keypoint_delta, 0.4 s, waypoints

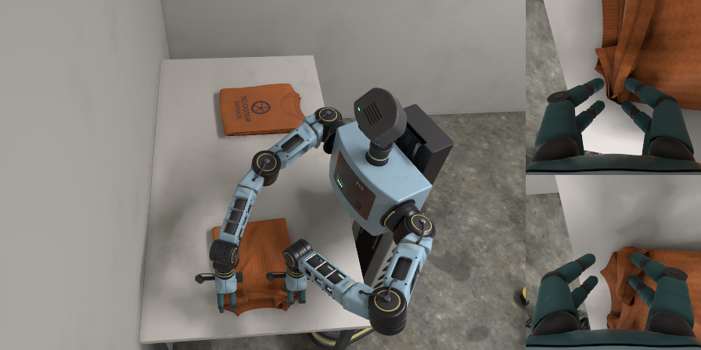R -75 1450 604, 2 96 -26, -9 26 96, 46, tips 18 -31 131, 19 31 131, -19 31 131, -19 -31 131. L 138 1450 626, 1 99 -15, -8 15 99, 26, tips 19 23 131, 19 -20 130, -19 -20 131, -19 20 130. Base. Camera 1492, 2 79 61, 100 -3 0

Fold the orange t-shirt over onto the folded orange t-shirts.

R502467513500493490501499479t500500500i500500500m500500499r500500500 L497466519500504490502487461t500509501i500489501m500490501r500511501 B500500500
